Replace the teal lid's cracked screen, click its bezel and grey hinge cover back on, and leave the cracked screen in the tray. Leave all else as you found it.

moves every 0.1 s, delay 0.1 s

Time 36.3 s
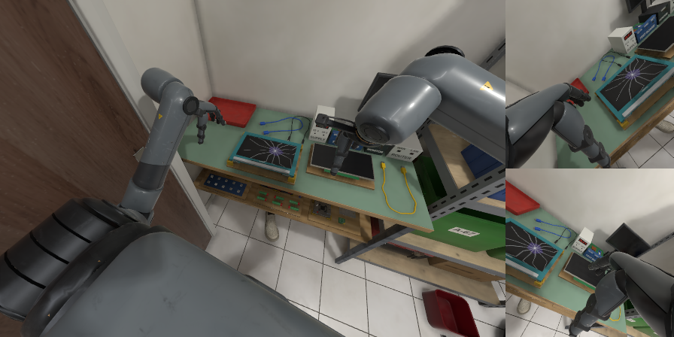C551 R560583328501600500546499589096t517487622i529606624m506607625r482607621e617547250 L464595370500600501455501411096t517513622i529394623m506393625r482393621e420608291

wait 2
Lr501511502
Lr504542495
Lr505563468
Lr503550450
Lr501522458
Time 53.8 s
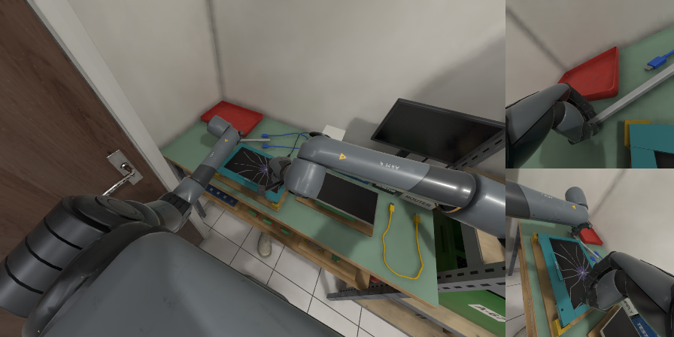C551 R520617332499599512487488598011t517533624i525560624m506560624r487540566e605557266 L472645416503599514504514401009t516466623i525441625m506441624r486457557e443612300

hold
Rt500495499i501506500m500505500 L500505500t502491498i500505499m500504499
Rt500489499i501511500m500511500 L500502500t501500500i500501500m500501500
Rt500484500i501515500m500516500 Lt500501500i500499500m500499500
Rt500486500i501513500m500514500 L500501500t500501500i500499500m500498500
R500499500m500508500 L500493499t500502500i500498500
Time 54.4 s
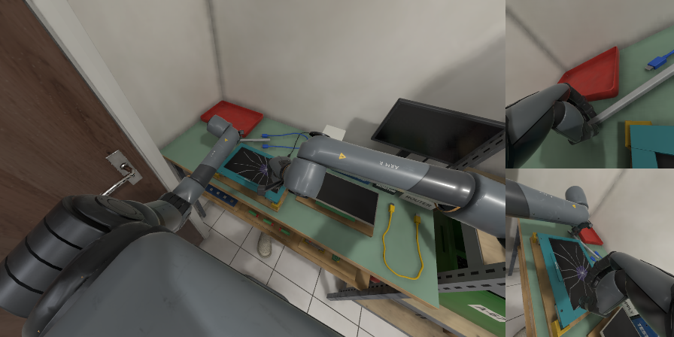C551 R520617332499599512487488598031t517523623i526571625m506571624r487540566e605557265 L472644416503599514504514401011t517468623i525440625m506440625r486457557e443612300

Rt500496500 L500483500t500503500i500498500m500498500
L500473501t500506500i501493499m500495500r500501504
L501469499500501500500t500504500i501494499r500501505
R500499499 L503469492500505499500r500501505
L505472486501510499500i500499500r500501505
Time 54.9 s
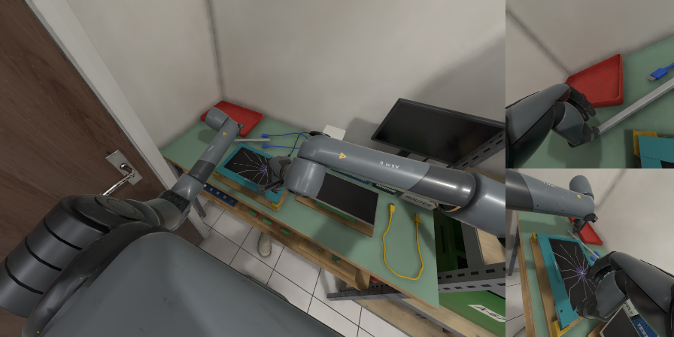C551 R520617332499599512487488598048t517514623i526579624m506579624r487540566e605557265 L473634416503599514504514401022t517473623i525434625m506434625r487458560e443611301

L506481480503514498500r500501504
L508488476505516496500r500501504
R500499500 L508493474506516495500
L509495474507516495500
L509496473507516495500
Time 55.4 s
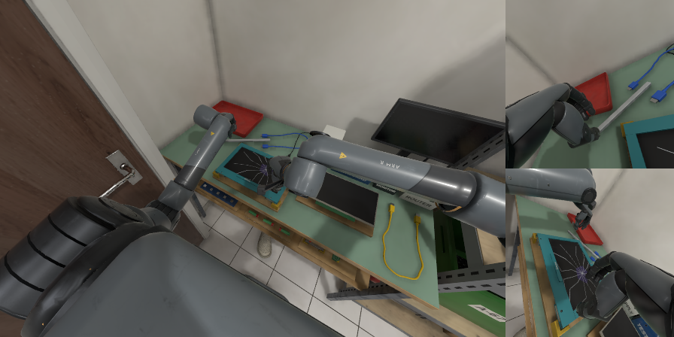C551 R520616332499599512487488598048t517514623i526579624m506579624r487540566e605557265 L477625405512597519480521404024t517473623i525433625m506433625r487459566e435613293

L509496473507517495500
L509497473507517496500
R500499500 L509497474507517497500
L509497476506517499500
L509497478505517501500
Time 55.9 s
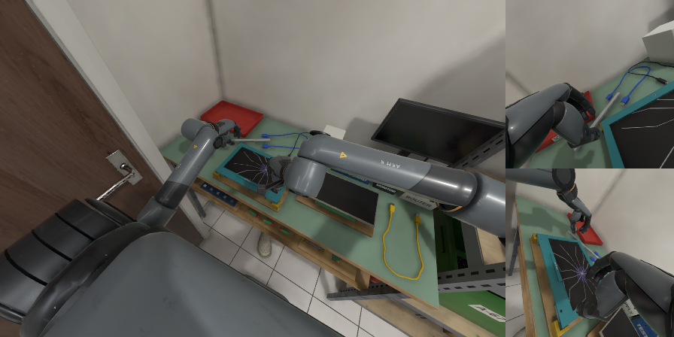C551 R520616332499599512487488598048t517514623i526579624m506579624r487540566e605557265 L482623390525593526454536419024t517473623i525433625m506433625r487459567e424615280

L509497480504517502500
R499500500500501500500 L509497482502517504500
R493504503500506500500 L508497486500517506500
R486508506500511500500 L508498488498517508500
R479509508500515500500 L507499491496516509500
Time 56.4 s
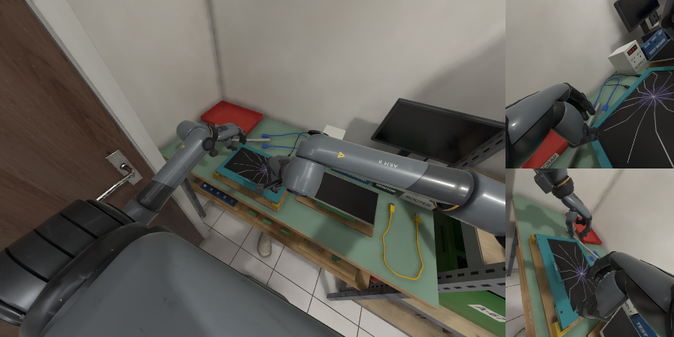C551 R518617333500599512493488599048t517514623i526579624m506579624r487540566e600559269 L487621379526594522426535442024t517473623i525433625m506433625r487459567e412607282

R476507510501517500500 L506498493496516509500
R475506511501518499500e461514522 L506498493495516508500
R476506510501519499500e458512520 L507498491495515508500
R476506509501519500500e456500520 L506499491495516508500
R475507510501519500500e453489520 L506501490495517507500
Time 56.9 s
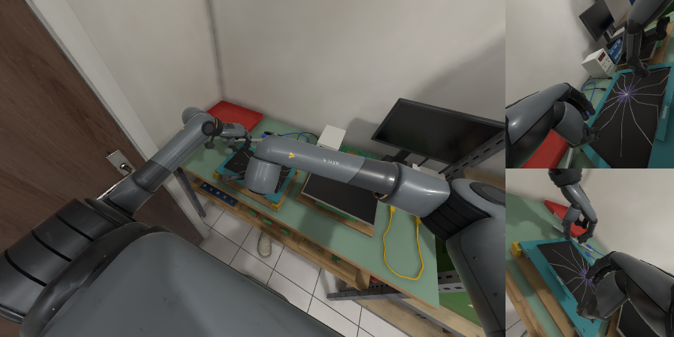C551 R507621338503599512522487597048t517514623i526579624m506579624r487540566e585564278 L490621374516598510409519462024t517473623i525433625m506433625r487459567e410600292

R476510511501518500500e453490516 L504508488496516504500
R478512510501516500500e455493511 L501514487498516503500
R485516505500511499500e467496506 L498518489499513502500
R493518502500505500500e481502502 L497518493500509500500
R498512501 L498513496
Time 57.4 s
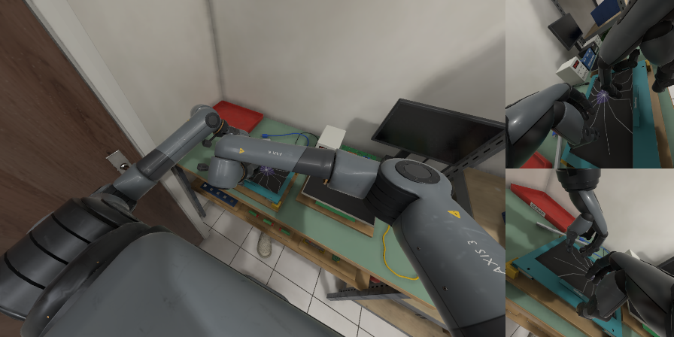C551 R496627343507599511550486585048t517514623i526579624m506579624r487540566e561560285 L491626368509600501401509489024t517473623i525433625m506433625r487459567e411597297

R501504500 L500504499500501500500
R500501499500500500500
R500500500
hold
hold
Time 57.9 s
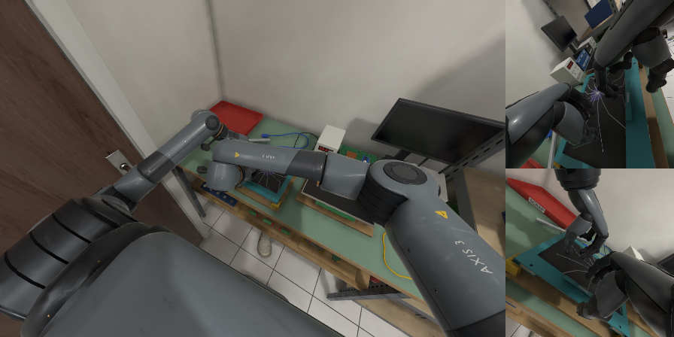C551 R495630343507599511551486585048t517514623i526579624m506579624r487540566e559561286 L490629367509600501401509493024t517473623i525433625m506433625r487459567e411598297

hold
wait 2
R500499499 L500500499
R500499498 L500500498
hold
hold
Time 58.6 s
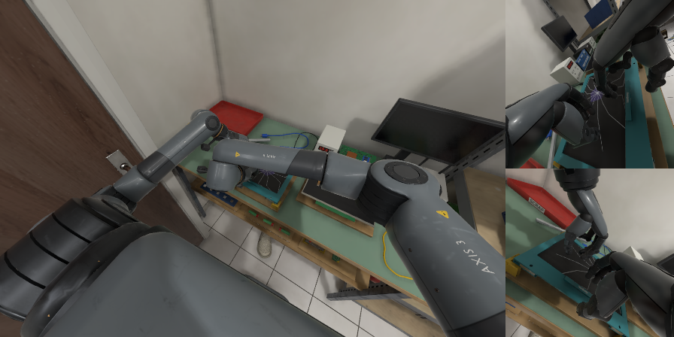C551 R495630343507599512551486585048t517514623i526579624m506579624r487540566e559561285 L491629367509600501401509493024t517473623i525433625m506433625r487459567e411598296

hold
R500506500501501500500 L499504499t500495500i500505500m500506499
R500513500 L499509499
R499516501500502500500 L498512499499499501500i500505500m500505500
R500514501500502500500 L498511499499498501500t501500500i500501500m500500501
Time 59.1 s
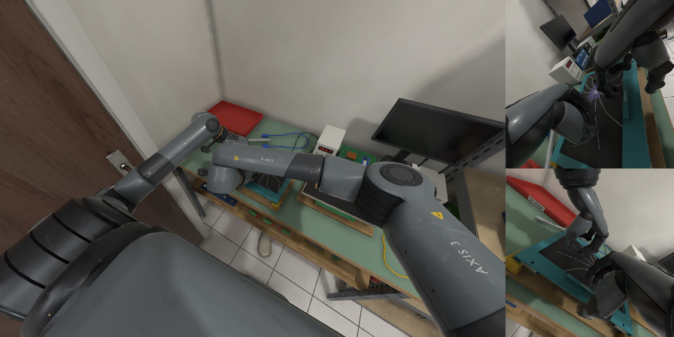C551 R495634343507599512552486584048t517514623i526579624m506579624r487540566e559562285 L490632367509600501401509493015t517469623i525437625m506439624r487459567e411598296

R500508500 L498511499t501495499i500503499m500502499r500500499
L499510499500499500500t500499500i500502500m500501500r500501500
L499508499t500497499m500502499
Lt501492498i500504499m500505499r500500498
Lt502485495i499508497m500508496r500500497
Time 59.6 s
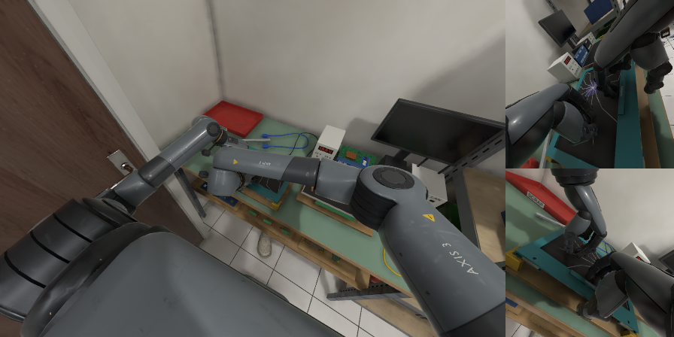C551 R495636343508599512553485583048t517514623i526579624m506579624r487540566e557564286 L489635367508600501401508491009t517466622i525440625m506441624r487460567e411599295

Lm500506497r500500497
Lt501493498m500502499r500500497
Lt499511504i501493502m500493503r500500503
Lt499512505i501492503
R501501501 Lt499514505i500494503
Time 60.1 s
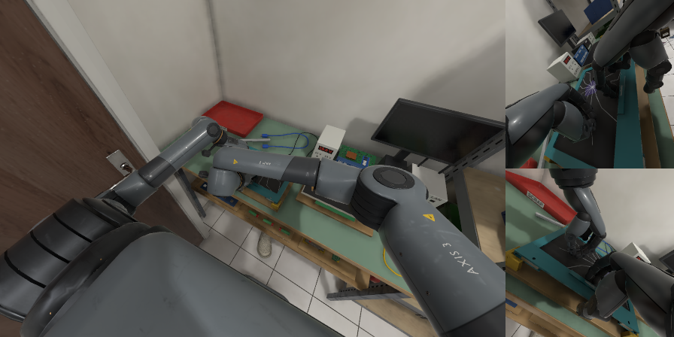C551 R495636343508599512553486583048t517514623i526579624m506579624r487540566e557564285 L489636367508600500401508491000t518457620i524443623m506443623r487460565e411599295

Lt499515504m500498501
Lt499516504
R499500501 Lt498517504
Lt498517503i500501499
Rt500506500i500495500m500495500 Lt498517503
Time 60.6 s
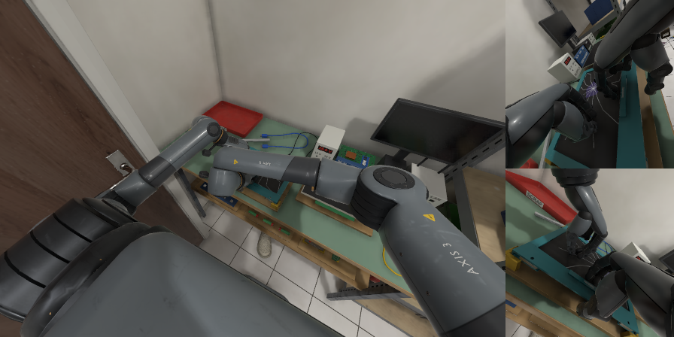C551 R495636343508599512553486583048t517514623i526579624m506579624r487540566e557564285 L490635367509600501401509491007t518462623i525438626m506440625r487460567e411599295

R499501501 L497507500t498517503
Rt500506500i500495500m500495500 Lt498516503
Rt500504500i500495500m500496500 Lt498516503
Rt500504500i500496500m500496500
Ri500496500m500496500 Lt498515502
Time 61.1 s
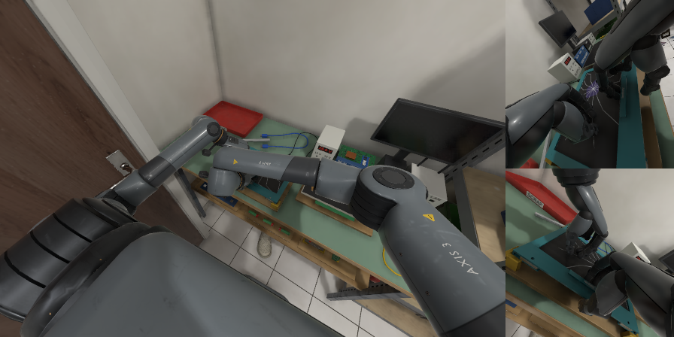C551 R495636343508599513553485583034t517521624i526572625m506573624r487540566e557564286 L490635367508600501401508491011t517467624i525440625m506440625r487460567e411599295

Rt500504500i500501500m500495500
Rt500504500m500501500
Rt500499500i500499500m500499500
Rt501510498i499493499m500494498r500500499 Lt498512502
Rt502522493i499487497m500487496r500500497
Rt502519495i499489498m500490497 L498509500t499511502
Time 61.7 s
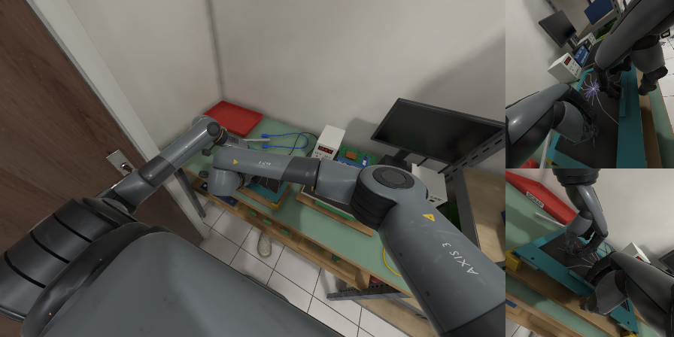C551 R495636344508599513553485583029t517526623i526571625m506571624r487540566e557564286 L490635367508600501401508491013t517469624i525440625m506440625r487460567e411599295

R500500501t502519494i499488497m500489497r500500497
R500497502t502520494r500500497 Lt499510501
R499495502t502521494m500488496r500500497
R499493501t502522493i499487497r500500497 Lt499509501
R500493501t503523493m500488496r500501498
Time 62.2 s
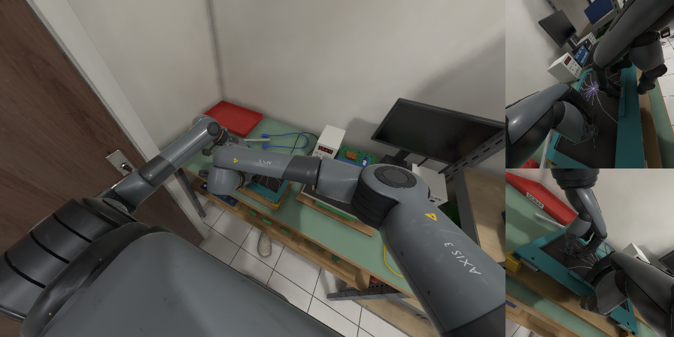C551 R495635343508599512553485583027t517526623i526570625m506570624r487540561e557564286 L490635367508600501401508491013t517469624i525440625m506440625r487460567e411599295

R500495502t503524492 Lt498508501
R500496502t503525491i499486496m500487495r500501499
Rt503526491m500486495r500501498
Lt499508502
Rt503528490i499485496r500501499 Lt499507502
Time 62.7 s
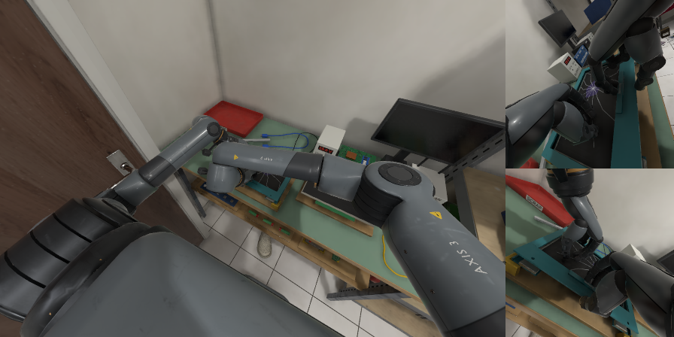C551 R495632344507599512553486583026t517527623i526569625m506570624r487542558e558562286 L490635367508600501401508491012t516468623i525440625m506440625r487460567e411599295

Rt504529489i499484495m500485494r500501499
hold
Lt499507501
hold
Lt499506501
hold
hold
R499501502
Lt499505501
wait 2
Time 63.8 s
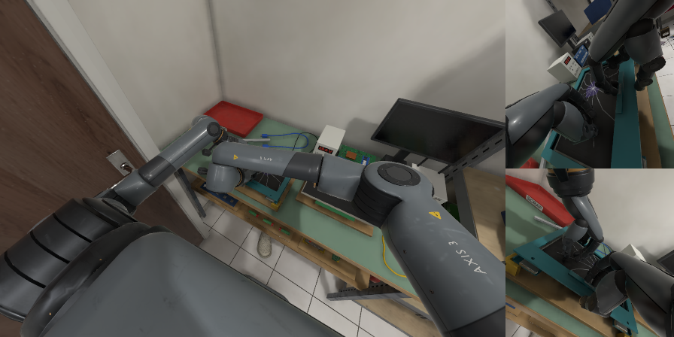C551 R495633344507599512553486583026t516527623i526569625m506570624r486543557e558562286 L490635367508600501401508491012t517468624i525440625m506440625r487460567e411599295

Rt504526491i499486496m500486495 L498493502t500507501i500499500m500498500
Rt504524492i499487496m500487495 L497479503500501499500
Rt503522493i499488497m500488496 L494468503502497496500t500501500i500499500m500499500
R501498498t503521494m500489496 L488468499502492494500t500496499
R507491491501499500500t502520494i499489497 L483474497502487494500t500495499
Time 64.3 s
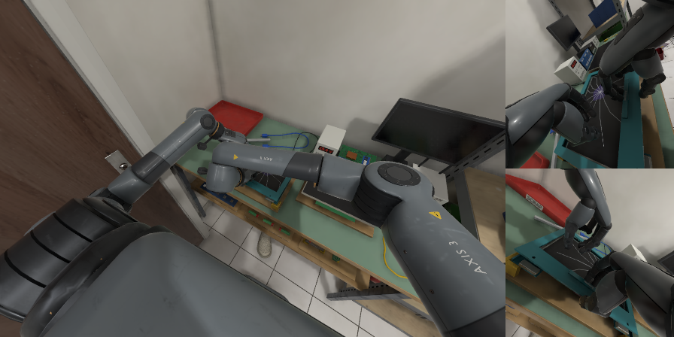C551 R495633343507599512553486583027t517527623i526570625m506570624r486543557e558562285 L487625367511599502401511488018t516473624i525439625m506438625r487460567e409597294

R515483483500498500500t502519494m500490496 L482483497502483496500
R525480477500500499500 L484489499501482500500
R532480471500502499500t502518495m500490497e531475498 L486492500501482502500
R536481468500504499500i499490498e534476495 L486493500501482504500
R537482467500505499500m500491497e532474493 L486493499501482505500
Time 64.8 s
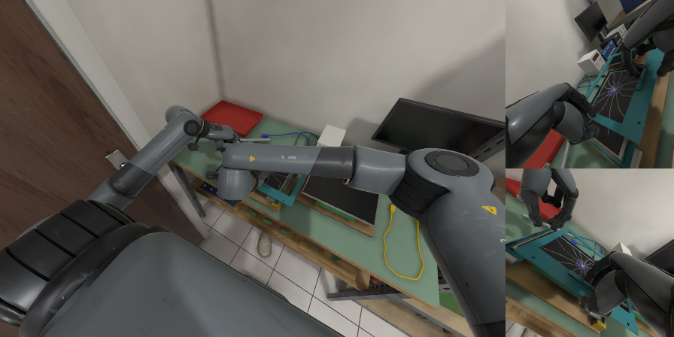C551 R509622330508599513554485583027t517526623i526569625m506570624r486543557e574552284 L478617367511599509412514455014t516469624i525438625m506438625r487460567e402597282

R538482466500505499500e530471490 L489494499501483506500e495496492
R539481467500506499500 L491497499502484507500
R540479470500508499500e527472486 L492497499502484509500
R540478472500510498500e526469484 L493498498502484509500
R541474475500512498500e524464481 L495497498504484509500
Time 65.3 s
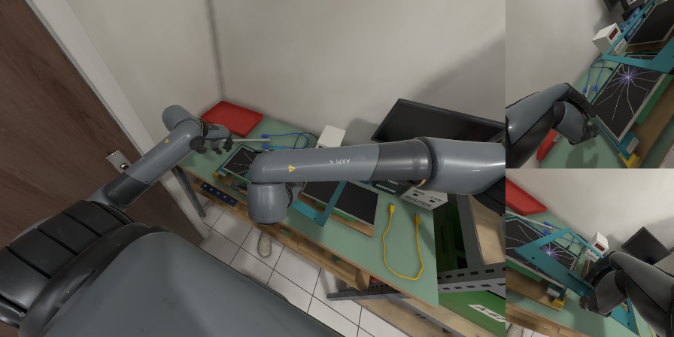C551 R527613315510599513563483576027t517526623i526570625m506570624r486543557e587541279 L472615367496599513427506432014t516469624i525438625m506438625r487460567e400596280

R541472478500515499500e519456478 L496499497504484509500
R542468482500517499500e517453474 L498499496505485509500
R542467485499517499500e516457470 L500501495506486510500
R542469487499516499500e520468466 L503501493508486510500
R544470489499514499500e524478461 L505501491509486509500
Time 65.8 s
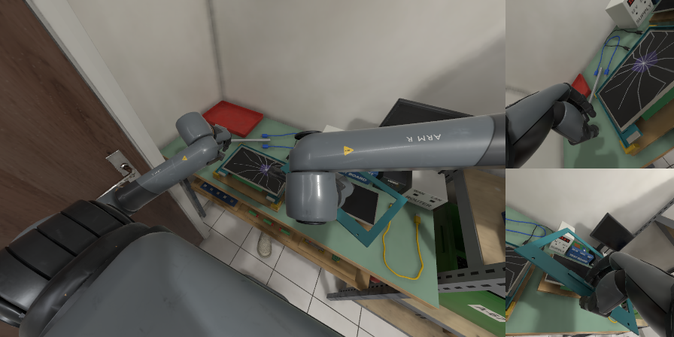C551 R550597304514598511581482556027t517526623i526570625m506570624r486543557e598519266 L470614365475595519449504414014t516469624i525438625m506438625r487460567e402597282

R545471492499512500500 L510502488511489507500
R546471494500509500500 L514503484514492504500
R547473495500507499500 L517503481516496500500
R547475496500505499500 L518503479517499496500
R546475497500504499500 L517503480516501492500
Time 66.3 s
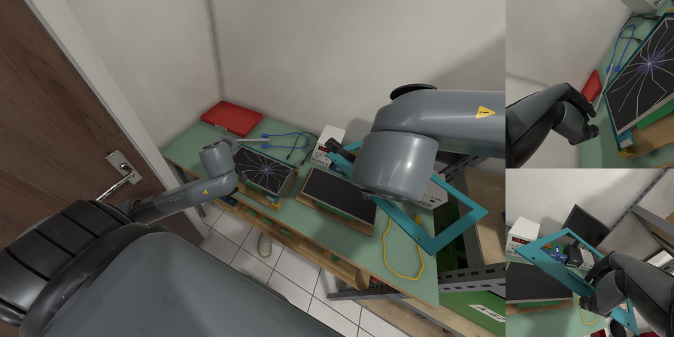C551 R577580300515599507590483540027t517526623i526570625m506570624r486543557e614511235 L478615356467586540463527411014t516469624i525438625m506438625r487460567e404601279

R545476497500504499500 L517502481515503490500
R539479497500504499500 L518502482514504489500
R529484498500503499500 L517503483514505488500
R515491499 L516504483513505487500e493496480
R504497500 L516504483512504487500e495497483
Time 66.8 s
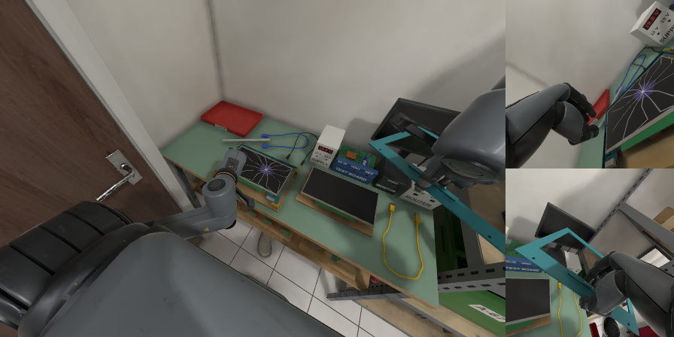C551 R595571298516599506592483536027t517526623i526570625m506570624r486543557e618512218 L488616347488577563466557425014t516469624i525438625m506438625r487460567e401601267

L516504484512503487500e499500485
L517504484512503486500e502503487
L518504483512502486500e505506490
L518505482511500486500e510510493
Rt501518495 L518508481511496487500
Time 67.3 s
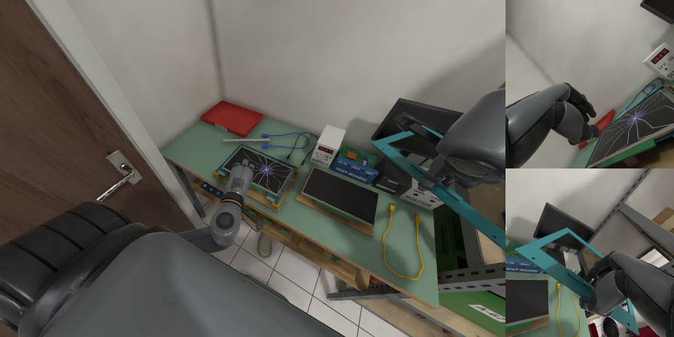C551 R595571298517598506592482535027t517526623i526570625m506570624r486543557e618512218 L497617339507563578479577440014t516469624i525438625m506438625r487460567e402603261

L518513482511494489500
L514518487508495493500
L507522493504496497500
L502515498
L500506500
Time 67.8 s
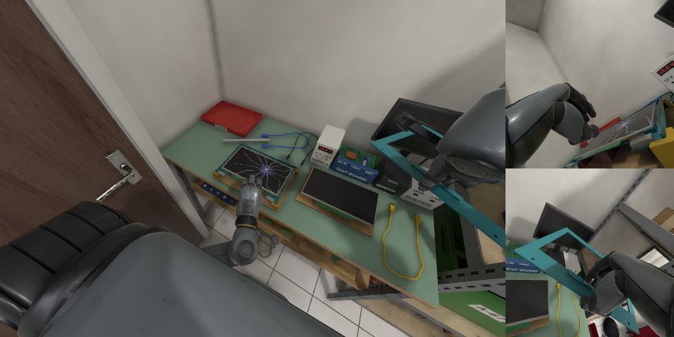C551 R595571298517598506592482535027t516526623i526569625m506570624r486543557e618512218 L504626332508549586496587451014t516469624i525438625m506438625r487460567e412611258

hold
hold
hold
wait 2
R500499499
hold
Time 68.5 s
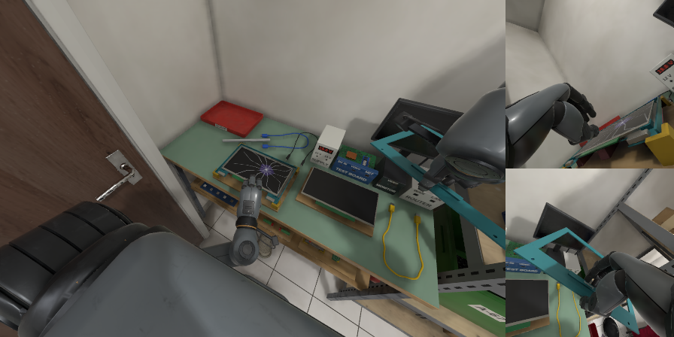C551 R595571298517598506592482535027t516526623i526569625m506570624r486543557e618512218 L504626332508550586495587450014t516469624i525438625m506438625r487460567e413611258

L500500499
hold
hold
L501512500500499499500
L502525500500499498500
L502529501500500498500
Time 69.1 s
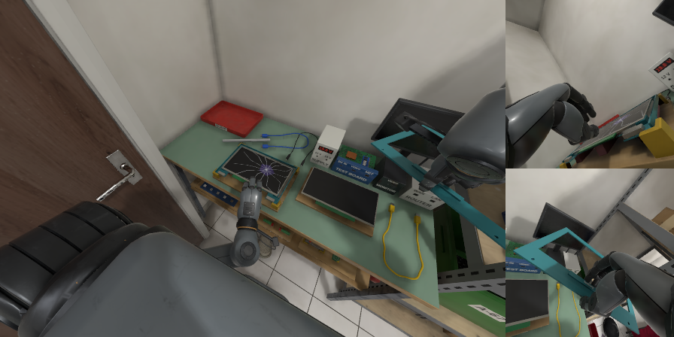C551 R595571298517598506592482535027t516526623i526569625m506570624r486543557e618512217 L505630332508550586497587450014t516469624i525438625m506438625r487460567e413612258

L502526503500500498500
L501517506500500498500
L501507510
L501501512
L501500511
